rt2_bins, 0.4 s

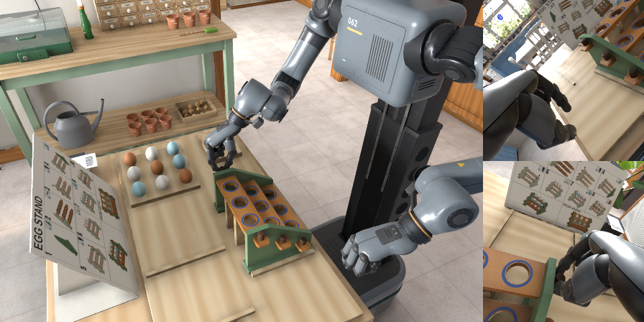R 546 -45 152, 3 18 -98, 94 -33 -3, 1, tips 16 35 123, 25 59 124, 6 45 63, -14 43 56. L 429 389 155, 13 -4 -99, -94 32 -13, 10, tips 17 -27 123, 25 -64 125, 6 -44 75, -13 -40 66. Base. Camera 840 681 812, -34 -69 -63, -89 45 -2

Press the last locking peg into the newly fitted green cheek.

0 128 128 126 128 128 128 254 128 128 128 128 128 128 128 128 128 128 128 128 128 128 128 128 128 128 229 128 128 128 128 128 128 128 128 128 128 128 128 128 128 128
